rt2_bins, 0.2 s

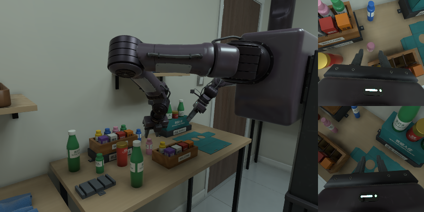R 537 -165 144, 42 39 -82, 68 -73 0, 33. L 515 149 119, 52 -20 -83, -36 -93 0, 46. Base. Camera -181 748 458, 72 -66 -20, -67 -74 3

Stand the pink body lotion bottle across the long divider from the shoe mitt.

0 128 128 128 128 128 128 179 144 122 116 128 128 128 149 128 128 128
